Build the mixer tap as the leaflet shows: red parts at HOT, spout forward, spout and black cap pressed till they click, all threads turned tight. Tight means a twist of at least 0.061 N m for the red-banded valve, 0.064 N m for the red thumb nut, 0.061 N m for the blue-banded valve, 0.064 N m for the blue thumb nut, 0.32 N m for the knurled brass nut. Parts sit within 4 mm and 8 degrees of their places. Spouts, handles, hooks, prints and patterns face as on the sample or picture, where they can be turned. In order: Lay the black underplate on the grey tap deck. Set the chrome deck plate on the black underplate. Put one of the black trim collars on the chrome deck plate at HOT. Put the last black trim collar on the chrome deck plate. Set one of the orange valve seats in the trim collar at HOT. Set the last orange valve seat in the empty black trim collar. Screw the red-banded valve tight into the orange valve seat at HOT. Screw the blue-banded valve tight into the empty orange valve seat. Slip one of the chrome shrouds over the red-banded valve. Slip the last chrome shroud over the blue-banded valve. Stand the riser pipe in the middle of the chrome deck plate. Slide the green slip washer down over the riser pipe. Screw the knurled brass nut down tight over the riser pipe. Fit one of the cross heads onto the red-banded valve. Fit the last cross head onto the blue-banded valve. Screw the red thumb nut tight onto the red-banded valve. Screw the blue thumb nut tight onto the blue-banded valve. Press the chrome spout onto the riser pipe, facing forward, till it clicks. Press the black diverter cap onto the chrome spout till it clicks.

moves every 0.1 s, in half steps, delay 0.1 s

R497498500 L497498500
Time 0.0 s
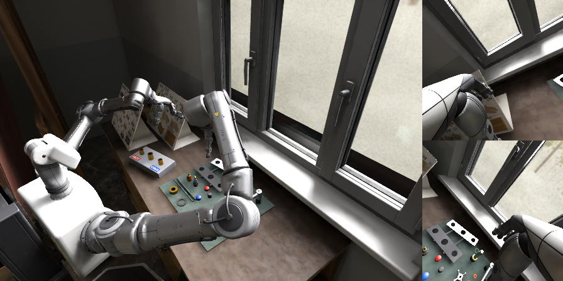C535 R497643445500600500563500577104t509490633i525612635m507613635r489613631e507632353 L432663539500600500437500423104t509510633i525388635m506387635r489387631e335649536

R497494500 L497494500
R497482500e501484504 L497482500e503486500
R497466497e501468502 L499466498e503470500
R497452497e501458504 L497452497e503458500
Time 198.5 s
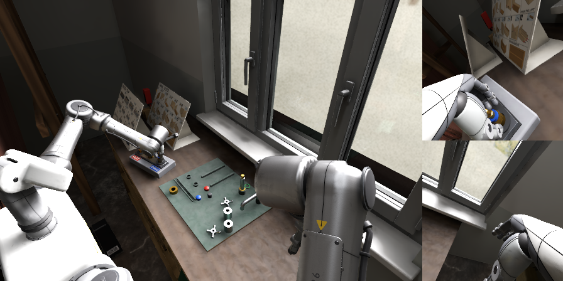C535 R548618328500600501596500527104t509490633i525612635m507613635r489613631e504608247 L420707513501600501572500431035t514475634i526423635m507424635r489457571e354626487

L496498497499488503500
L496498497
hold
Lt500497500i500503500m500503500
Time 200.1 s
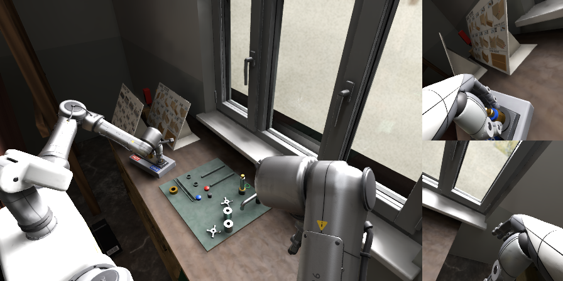C535 R548618328500600501596500527104t509490633i525612635m507613635r489613631e504608246 L420707513499600500500500400019t515470634i526434636m507435636r489456569e339624485

L497498499498600496500t500495499r500500497
L497498499498600496500t500495499r500500497
L496498497501598497500t500495499r500500497
L496498497501594497500e459486480
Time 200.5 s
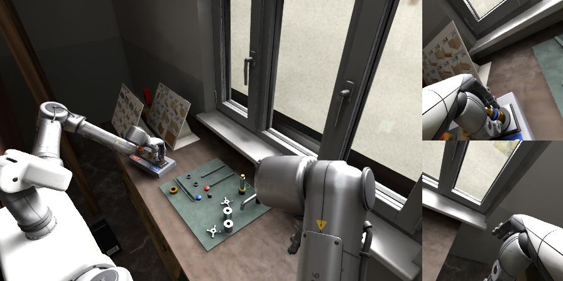C535 R548618328500600501596500527104t509490633i525612635m507613635r489613631e504608246 L420707513499600500439499421019t515469634i525434636m507435636r489456566e323623480

L496498497499582498500t500495499m500504498r500499498
L496500497497574499500t499496499r500499498e508464494
L497500499497564499500t499496499r500499498
L496498500499554498500t499496499r500499499
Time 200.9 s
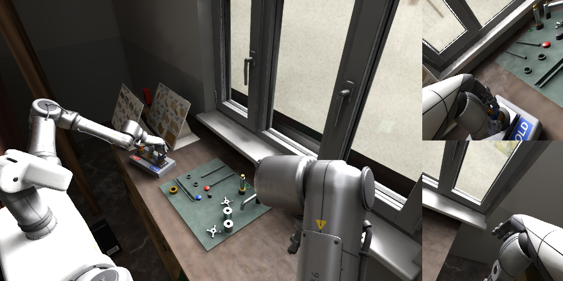C535 R548618328500600501596500527104t509490633i525612635m507613635r489613631e504608247 L420708513499600500404499471018t515469634i525434636m507434635r489455563e323616478

L496498500499550498500t499496499e521494507
L496498500500548500500t499496499i500504499
L496498497498558501500t499496499i499506498e511546517
L496498497498572501500t499497499i499505498
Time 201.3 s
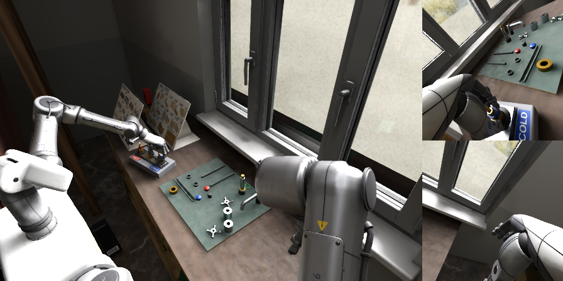C535 R548618328500600501596500527104t509490633i525612635m507613635r489613631e504608246 L420708513500600501401500513018t516468634i526433636m507434635r489455563e325618480

L496498497498582501500t499497499i499506498
L496498497498592501500t498497499i499506498
L496498496498598501500t498497500m499503499
L496498496498598501500t498498500
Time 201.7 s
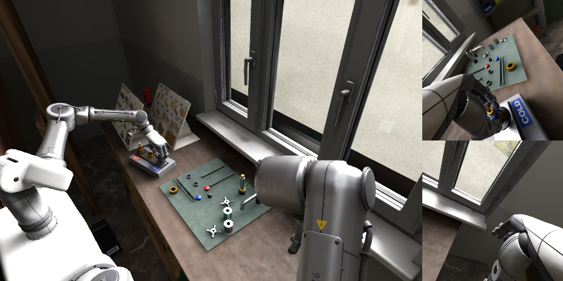C535 R548618328500600501596500527104t509490633i525612635m507613635r489613631e504608246 L420708513501600501432500573018t515468634i526431636m506436635r489455563e336628485

L494498496496586502500t498497499
L491498496497550504500t498496499m501500500
L492498497499516503500t498496499i499508498
Lt498495499m500504499
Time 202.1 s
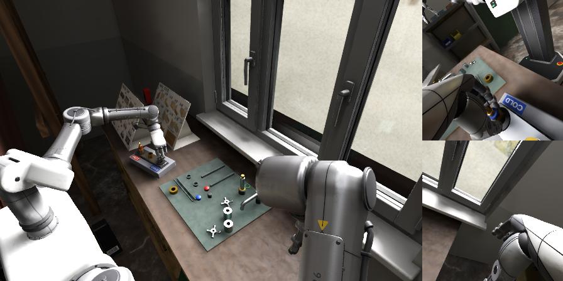C535 R548618328500600501596500527104t509490633i525612635m507613635r489613631e504608246 L420707513501600500457500590019t515470634i526434635m507434636r489455563e345633488

Lt498495499i500505499m500505498
L497498499501508502500t498493498i499505499m500506497e517498503
L497500499501532502500t498490497i499506498m500507496r500499499e538504504
L496500500500552500500t498491497m500506497r500499498
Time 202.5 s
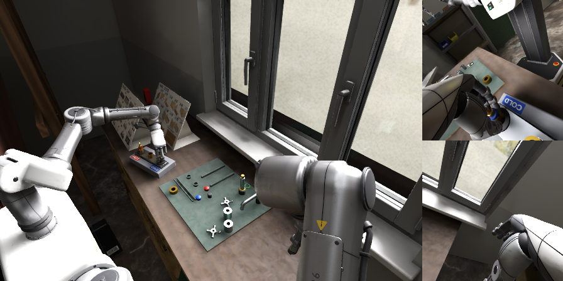C535 R548618328500600501596500527104t509490633i525612635m507613635r489613631e504608246 L420708513501600500467500595018t515469634i526435635m506435635r489454563e349633488

L496498502500560500500t498492498
L496498500501560502500t498491498i499507498
L496498500501560502500t497492498r500500499e557510503
L494498501501554502500t497492498i498509497
